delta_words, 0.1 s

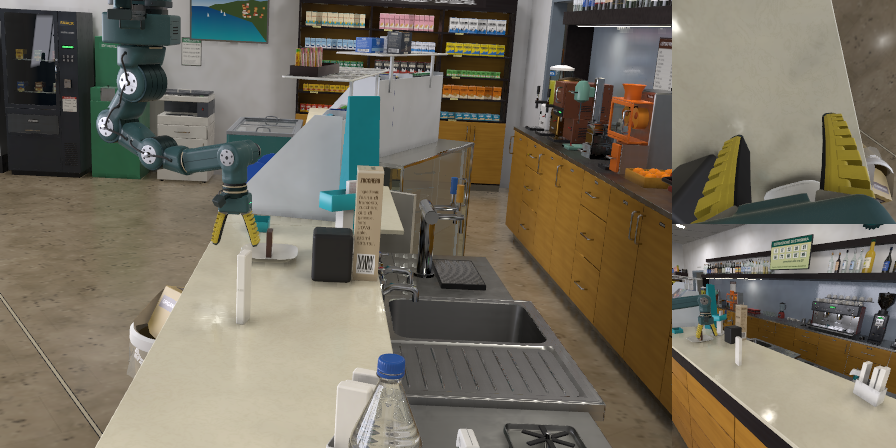R -236 567 2047, 3 100 1, -99 3 12, 81. Base. Camera 679, 1 24 97, 100 -5 0

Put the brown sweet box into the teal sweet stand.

R right 26 up 2 away 43 tipaway 2 cw 3 tipright 3 close 5
